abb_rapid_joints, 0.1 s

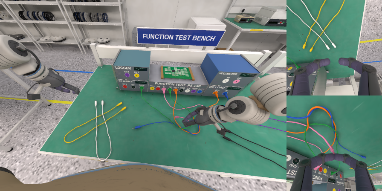R joints 109 45 -118 140 -50 -21 40, 334 -177 947, 31 33 -89, -73 68 0, 0, tips 0 -7 130, 0 5 132. L joints 142 62 -129 128 -73 8 56, 367 372 1043, 29 -3 -96, 10 99 0, 19, tips 0 18 130, 0 -17 130. Torso joints 520. Base. Camera 96 8 1385, 64 6 -77, 10 -99 0
T_ROB_R: MoveAbsJ [109.2,44.9,-117.9,139.5,-50.2,-20.8,39.7], vmax, fine, tool0;
T_ROB_R: g_MoveTo 0.0;
T_ROB_R: Set_thumb [0.0,-6.7,130.2];
T_ROB_R: Set_index [0.0,5.5,131.7];
T_ROB_L: MoveAbsJ [142.4,62.2,-128.7,127.6,-73.1,8.4,55.9], vmax, fine, tool0;
T_ROB_L: g_MoveTo 18.6;
T_ROB_L: Set_thumb [0.0,18.2,129.9];
T_ROB_L: Set_index [0.0,-17.0,130.4];
Set_torso [519.9];
Set_base [0.0,0.0,0.0];

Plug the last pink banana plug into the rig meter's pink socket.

T_ROB_R: MoveAbsJ [108.3,42.5,-116.9,141.1,-49.6,-22.0,39.7], vmax, fine, tool0;
T_ROB_R: Set_thumb [0.0,11.2,115.2];
T_ROB_R: Set_index [0.0,-22.7,105.6];
T_ROB_L: g_MoveTo 18.5;
T_ROB_L: Set_thumb [0.0,17.9,129.7];
T_ROB_L: Set_index [0.0,-17.3,130.6];
Set_base [0.0,-0.1,0.0];
